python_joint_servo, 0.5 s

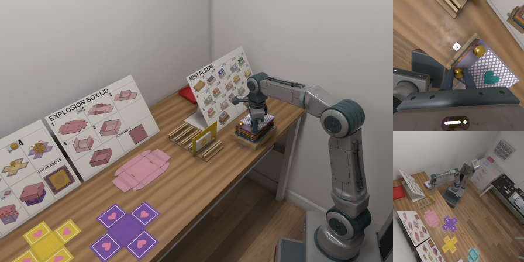R joints 39 14 1 88 0 78 121, 434 -301 101, 0 0 -100, 34 -94 0, 24. Torso joints 229. Base. Camera 363 725 924, 24 -74 -63, -96 -27 -5
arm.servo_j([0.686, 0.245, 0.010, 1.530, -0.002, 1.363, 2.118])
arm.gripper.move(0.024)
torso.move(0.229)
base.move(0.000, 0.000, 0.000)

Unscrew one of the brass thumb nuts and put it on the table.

arm.servo_j([0.837, 0.252, 0.196, 1.524, -0.047, 1.369, 0.938])
arm.gripper.move(0.018)
base.move(0.000, 0.000, -0.001)
